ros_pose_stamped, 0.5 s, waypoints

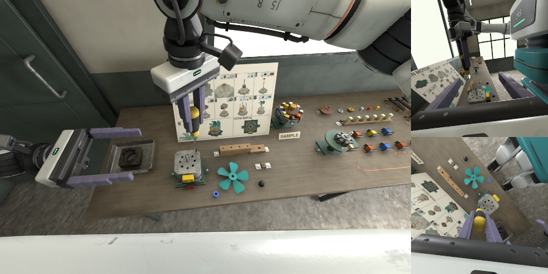R 406 26 1057, 0 0 -100, -70 72 0, 29. L 328 177 1038, 9 -99 -6, -100 -9 0, 113. Base. Head -1 54. Camera 143 -1 1352, 59 -1 -81, -2 -100 0
right_pose: {position: {x: 0.4063, y: 0.0259, z: 1.0570}, orientation: {x: -0.376, y: 0.927, z: -0.001, w: 0.001}}
right_gripper: {position: 0.0287}
left_pose: {position: {x: 0.3278, y: 0.1774, z: 1.0381}, orientation: {x: 0.537, y: -0.490, z: 0.507, w: 0.463}}
left_gripper: {position: 0.1127}
base: {forward: 0.0000, left: 0.0000, turn_left: 0.000}
head: {pan: -0.017, tilt: 0.942}

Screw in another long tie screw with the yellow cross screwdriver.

right_pose: {position: {x: 0.4080, y: 0.0258, z: 1.0575}, orientation: {x: -0.829, y: 0.560, z: 0.000, w: 0.001}}
right_gripper: {position: 0.0002}
left_pose: {position: {x: 0.3277, y: 0.1775, z: 1.0377}, orientation: {x: 0.537, y: -0.490, z: 0.507, w: 0.463}}
